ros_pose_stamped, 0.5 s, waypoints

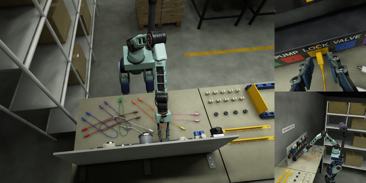R 689 130 71, 64 1 -77, 1 -100 0, 34. Base. Camera 993 -42 1164, -53 2 -85, 9 100 -3
pose: {position: {x: 0.6894, y: 0.1303, z: 0.0709}, orientation: {x: -0.941, y: -0.005, z: -0.338, w: 0.004}}
gripper: {position: 0.0338}
base: {forward: 0.0000, left: 0.0000, turn_left: 0.000}

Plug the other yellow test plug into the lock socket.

pose: {position: {x: 0.6408, y: 0.1426, z: 0.1224}, orientation: {x: -0.935, y: -0.112, z: -0.334, w: 0.046}}
